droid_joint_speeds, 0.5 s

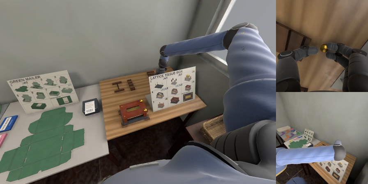R joints 96 50 -124 84 -59 6 -72, 820 -501 841, 5 1 -100, -96 -27 -5, 23, tips 0 -23 157, 15 22 160, -15 23 160. Torso joints 776. Base. Head -19 48. Camera 127 -32 1590, 63 -22 -74, -33 -94 0

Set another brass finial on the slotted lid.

[0.02, 0.02, 0.01, 0.03, -0.02, 0.00, 0.00, 1.00, 0.000, 0.001, -0.002, 0.000, -0.012, 0.001, 0.000, -0.013, 0.000, 0.001, 0.000, 0.000, 0.002, 0.00, 0.00]
